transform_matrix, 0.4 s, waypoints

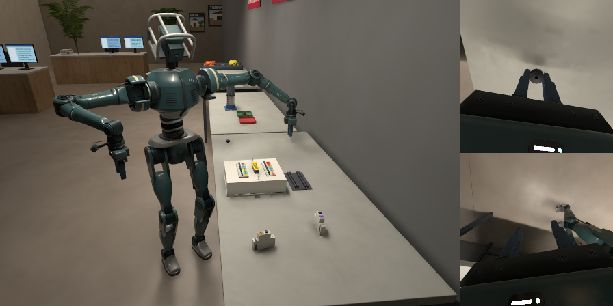R 330 -413 145, -1 -1 -100, -100 0 1, 58. L 238 721 50, 2 0 -100, 86 -52 1, 26. Base. Camera 1512 -651 752, -75 52 -42, 57 82 0
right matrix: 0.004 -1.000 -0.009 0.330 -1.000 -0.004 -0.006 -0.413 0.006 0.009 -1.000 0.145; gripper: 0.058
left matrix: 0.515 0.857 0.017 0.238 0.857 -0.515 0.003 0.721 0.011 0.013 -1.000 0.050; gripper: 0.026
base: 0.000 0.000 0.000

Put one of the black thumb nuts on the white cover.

left matrix: 0.514 0.858 0.017 0.237 0.858 -0.514 0.001 0.722 0.009 0.014 -1.000 0.133; gripper: 0.015
